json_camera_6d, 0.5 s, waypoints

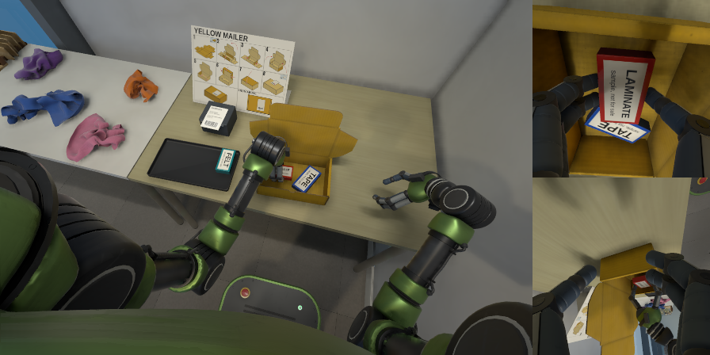R 362 40 743, -48 13 87, -54 74 -41, 55, tips 0 -37 146, 12 35 147, -12 35 147. L 49 -25 873, 13 51 85, 19 -86 48, 44, tips 0 32 145, 12 -29 146, -12 -29 146. Base. Camera 806, 0 -49 -87
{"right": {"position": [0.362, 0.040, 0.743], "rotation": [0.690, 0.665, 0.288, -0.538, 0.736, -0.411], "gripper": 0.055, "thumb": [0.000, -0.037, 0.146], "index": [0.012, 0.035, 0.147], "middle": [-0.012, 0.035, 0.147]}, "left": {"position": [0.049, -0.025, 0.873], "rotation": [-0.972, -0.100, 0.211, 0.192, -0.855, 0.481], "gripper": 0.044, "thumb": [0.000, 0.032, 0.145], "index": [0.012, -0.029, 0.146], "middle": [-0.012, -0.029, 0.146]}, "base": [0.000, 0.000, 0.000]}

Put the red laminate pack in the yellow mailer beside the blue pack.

{"right": {"position": [0.362, 0.040, 0.744], "rotation": [0.693, 0.663, 0.285, -0.536, 0.737, -0.412], "gripper": 0.055, "thumb": [0.000, -0.036, 0.146], "index": [0.012, 0.035, 0.147], "middle": [-0.012, 0.035, 0.147]}, "left": {"position": [0.049, -0.010, 0.900], "rotation": [-0.972, -0.098, 0.212, 0.191, -0.857, 0.479], "gripper": 0.030, "thumb": [0.000, 0.017, 0.141], "index": [0.012, -0.015, 0.142], "middle": [-0.012, -0.014, 0.143]}, "base": [0.000, 0.000, 0.000]}
